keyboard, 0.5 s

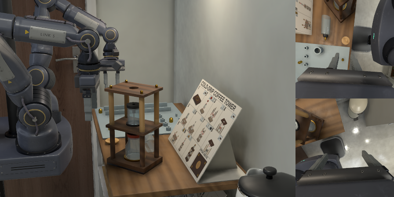R -179 418 1286, 0 100 0, -1 0 -100, 110. L -158 486 1807, 2 96 -26, -98 -4 -21, 36. Base. Camera 712, 0 28 96, 100 1 0

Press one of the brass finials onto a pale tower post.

L> a16 f97 w59 k4 e13 l2
